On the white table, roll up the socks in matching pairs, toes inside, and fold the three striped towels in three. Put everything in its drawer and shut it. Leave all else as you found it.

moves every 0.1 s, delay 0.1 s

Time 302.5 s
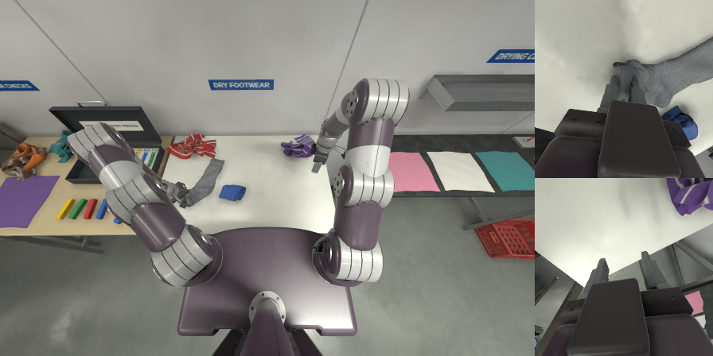C560 R553672368500600500535500594060e548558328 L396705345512596525578476558023e397582322 E500560

L504501502505500494490
L504500501505499494493
L503500501505499494493
L502499501505500494495
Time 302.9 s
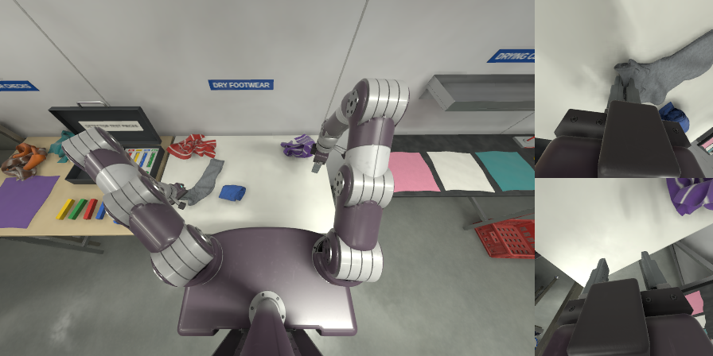C560 R553672368500600500535500594060e548558328 L397705346519593531575465556009e394583320 E500560

L502499500
hold
hold
L502495500496500505500
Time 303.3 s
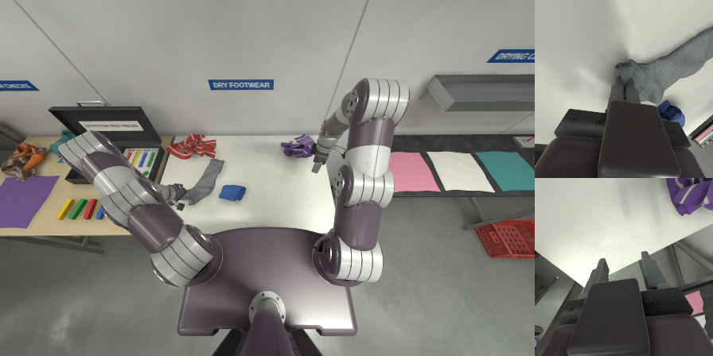C560 R553672368500600500535500594060e549558327 L397705346522591534574462555008e392584319 E500560

L502490501493500510500
L503487502491499512500
L504488501491499512500
L503490502491500513500
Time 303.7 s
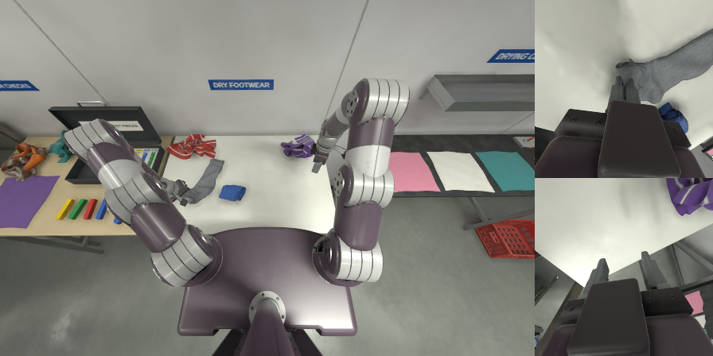C560 R553672368500600500535500594060e548558327 L398701346507597523578480559008e402577323 E500560

L502492502491500513500
L503493502491499511500
L505494501491499510500
L506495501491499511500
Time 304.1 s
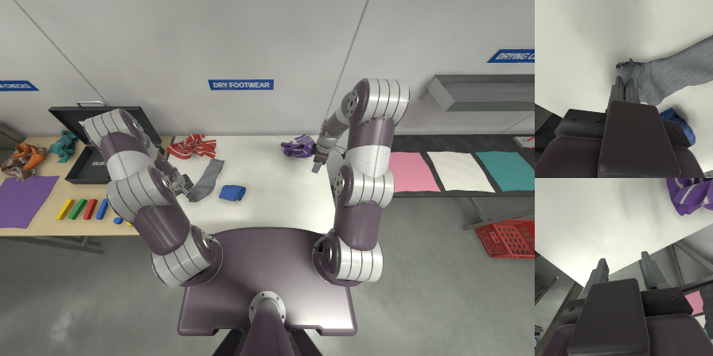C560 R553672367500600500535500594060e549558327 L399698348491599510579501561008e414575325 E500560

L506496501491499511500
L505497501491499511500
L505498502491499512500
L505498503492500512500
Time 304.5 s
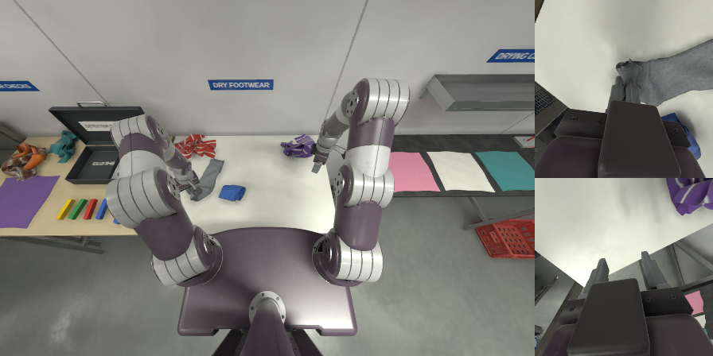C560 R553672368500600500535500594060e548558327 L401697349475597497577521560008e426578325 E500560

L505498503492500512500
L505499503491499511500
L505500503491499511500
L505501503491499511500
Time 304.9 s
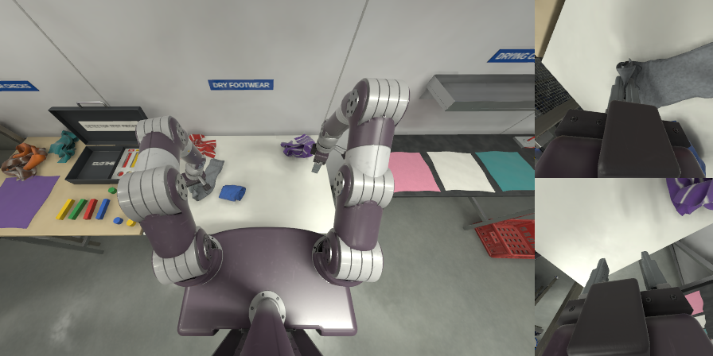C560 R553672367500600500535500594060e548558327 L403697351460590485571541557008e433582330 E500560

L506501502492499511500
L506502503492500511500
L505502503491500511500
L505502503491499511500
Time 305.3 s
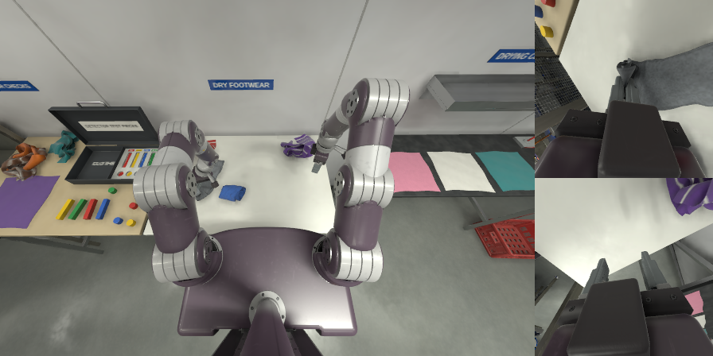C560 R553672367500600500535500594060e548558327 L405698352447580474563558551007e441591335 E500560

L505503503492499511500
L505504503491500512500
L505505503490500512500
L504506502490499513500
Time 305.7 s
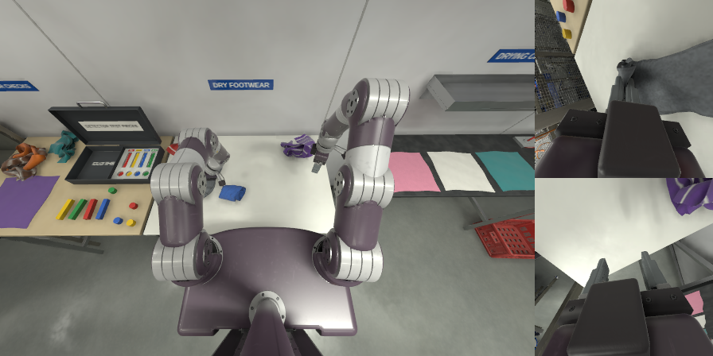C560 R553672367500600500535500594060e548558327 L408700354435566463551574543007e447603340 E500560

L504507502490499513500
L503505501493500509500
hold
hold
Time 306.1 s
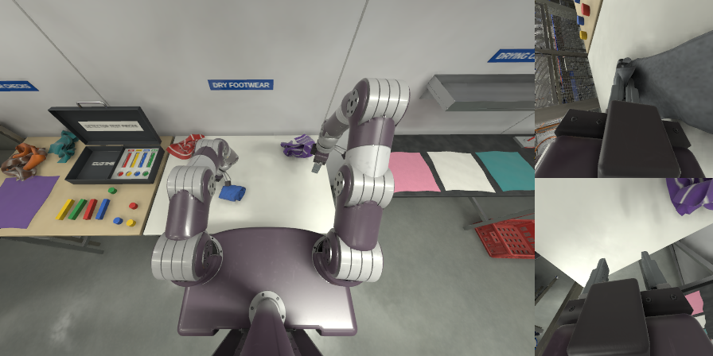C560 R552672367500600500535500594060e548558327 L409702355428553456541584535007e450614341 E500560

hold
hold
hold
hold
L499500500
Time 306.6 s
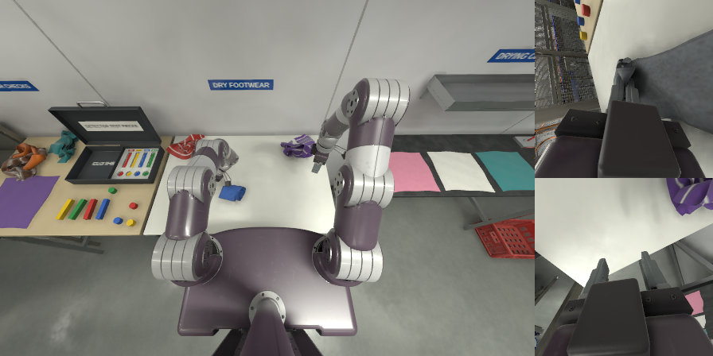C560 R553672367500600500535500594060e548558327 L409702355428554456541584535007e450614341 E500560

hold
hold
hold
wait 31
L505499503499500501500
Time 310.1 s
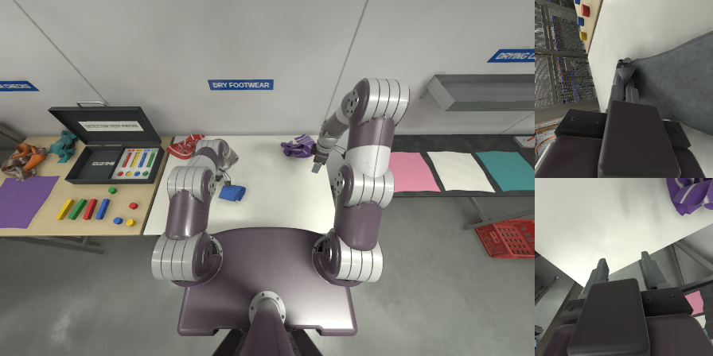C560 R553672367500600500535500594060e548558327 L409702355428554456541584535007e450614341 E500560

L510500507499500502510
L508500505499500501503
L503498502499500500507
L500498499
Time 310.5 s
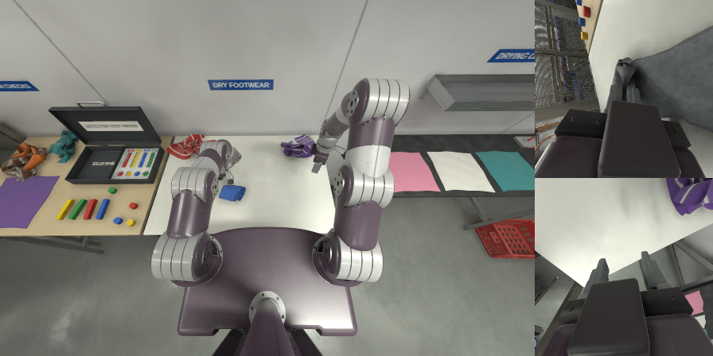C560 R552672367500600500535500594060e548558327 L411702357427552455540585534013e452617342 E500560

L500497500501500500511
L505495502502500499500
L511493506502500498505
L518488511502500497500
